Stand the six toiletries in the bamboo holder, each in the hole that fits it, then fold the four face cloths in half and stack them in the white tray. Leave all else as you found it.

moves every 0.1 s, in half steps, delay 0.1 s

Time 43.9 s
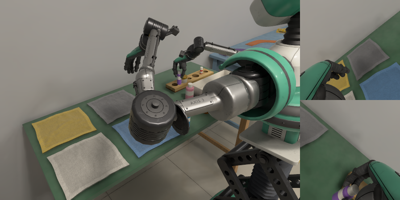C532 R534633529500600500435500576017t515530624i524563626m506562625r490543556l478542551e634604510 L486589444500600500562500422096t515512623i521394624m504394625r487393622l472396602e495569344

R540498588500504500500
R542500588502506501500e526482512
R541498590502506501500
R541498590
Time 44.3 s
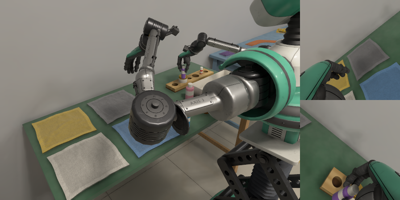C532 R542633548500600500437500578017t515530624i524563626m506562625r490543556l478542551e640601512 L486589444500600500562500422096t515512623i521394624m504394625r487393622l472396602e495569344

R542498588500504500500
R542500588500506500500
R540504588502506501500
R538514585502504501500
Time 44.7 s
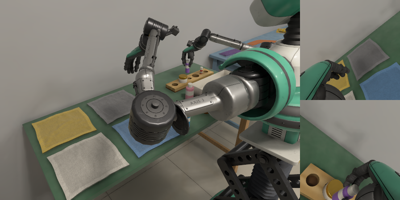C532 R549633565500600499439501580017t515530624i524563626m506562625r490543556l478542551e642598513 L486589444500600500562500422096t515512623i521394624m504394625r487393622l472396602e495569344

R531532568502504501500
R519552541t503515496i498489497
R509562518
R503556505
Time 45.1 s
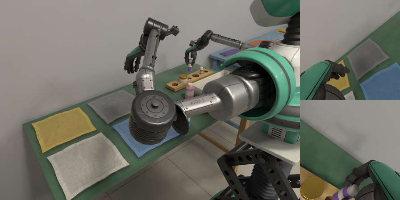C532 R556638582500600500442500581017t515530624i524563626m506562625r490543556l478542551e640598513 L486589444500600500562500422096t515512623i521394624m504394625r487393622l472396602e495569344

R500544500
R501534498
R501522498
hold
